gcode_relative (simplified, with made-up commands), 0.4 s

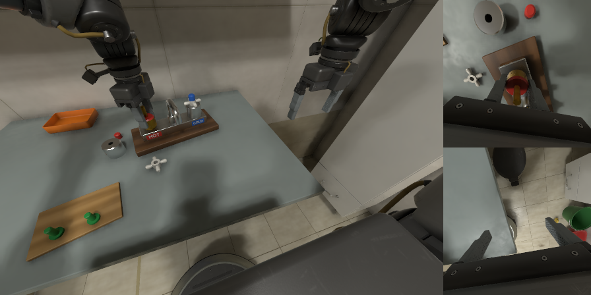R 399 -376 118, 0 0 -100, 0 -100 0, 110. L 560 76 79, 0 0 -100, 93 -37 0, 41. Base. Head -18 45. Camera 127 -25 343, 67 -22 -71, -31 -95 0

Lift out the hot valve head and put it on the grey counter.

T2 G91 G1 X-0.4 Y0.6 Z0.2 A0.1 B0.0 C47.7 S27.2
